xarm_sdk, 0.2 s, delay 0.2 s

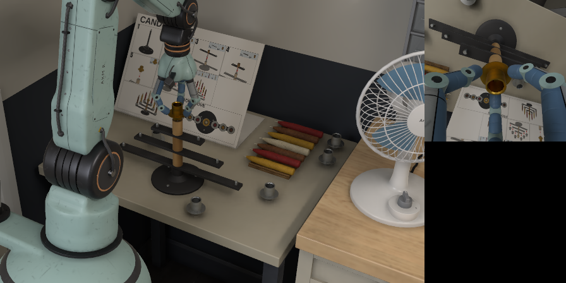R 340 14 220, 1 0 -100, 18 98 0, 41, tips 0 -28 147, 24 14 146, -25 15 146. Base. Camera -848 -716 1039, 74 39 -55, 48 -88 2
arm.set_servo_cartesian([339.8, 14.2, 219.9, 179.7, 0.3, 169.8])
arm.set_gripper_position(243)
arm.move_thumb(0.0, -28.4, 146.5)
arm.move_index(24.2, 13.8, 146.3)
arm.move_middle(-24.7, 14.5, 146.3)
base.move(0.0, 0.0, 0.0)

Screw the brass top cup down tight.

arm.set_servo_cartesian([340.7, 14.7, 219.9, 180.1, 0.5, 216.4])
arm.move_thumb(0.0, -28.4, 146.6)
arm.move_index(24.1, 13.9, 147.0)
arm.move_middle(-24.4, 14.4, 146.2)
